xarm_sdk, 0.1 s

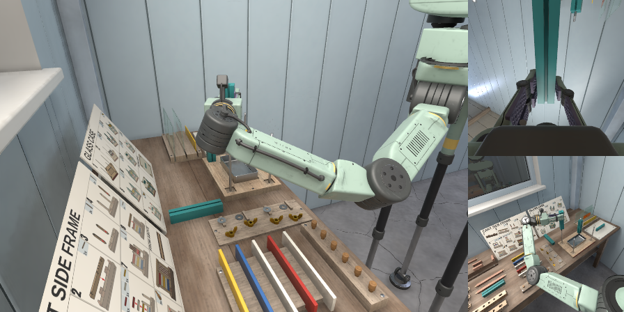R 752 -208 1045, -43 -90 0, 90 -43 0, 29. Base. Camera 1004 507 1252, -31 -84 -45, -94 35 -1
arm.set_servo_cartesian([751.8, -207.9, 1045.4, -113.2, 89.8, 131.4])
arm.set_gripper_position(206)
base.move(0.0, 0.0, 0.0)

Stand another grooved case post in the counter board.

arm.set_servo_cartesian([753.4, -206.6, 1041.4, -102.5, 89.7, 142.1])
arm.set_gripper_position(0)
